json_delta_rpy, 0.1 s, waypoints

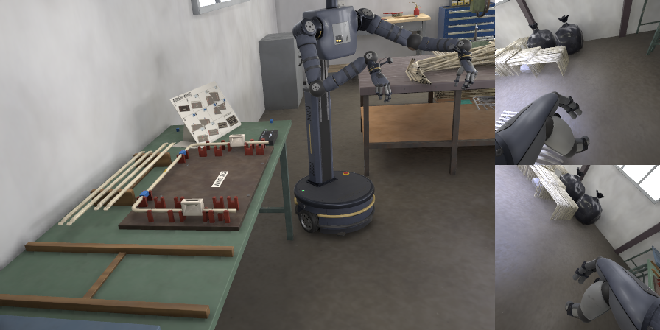R 505 -86 953, -1 1 -100, 95 -31 -1, 42, tips 15 18 124, 24 75 125, 7 75 125, -10 41 66, -21 39 60. L 656 328 952, -18 -32 -93, -96 27 9, 42, tips 15 -18 124, 23 -75 125, 7 -75 125, -10 -40 66, -22 -39 60. Base. Camera 2041 -1820 1562, -80 46 -37, 53 84 -11

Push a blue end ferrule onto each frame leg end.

{"right": {"position": {"x": 0.1, "y": -1.2, "z": -0.3}, "rotation": {"roll": 0.6, "pitch": -0.1, "yaw": -0.6}, "thumb": {"thumb_x": 0.1, "thumb_y": 0.1, "thumb_z": 0.0}, "index": {"index_x": 0.0, "index_y": 0.1, "index_z": 0.0}, "middle": {"middle_x": 0.0, "middle_y": 0.1, "middle_z": 0.0}, "ring": {"ring_x": -0.1, "ring_y": -0.2, "ring_z": -0.2}, "little": {"little_x": 0.3, "little_y": 0.0, "little_z": 0.0}}, "left": {"position": {"x": 0.6, "y": -1.0, "z": -0.2}, "rotation": {"roll": 0.5, "pitch": 0.2, "yaw": -0.5}, "thumb": {"thumb_x": -0.1, "thumb_y": -0.1, "thumb_z": 0.0}, "little": {"little_x": 0.1, "little_y": 0.0, "little_z": 0.1}}, "base": {"forward": -27.0, "left": -0.6, "turn_left": 3.3}}
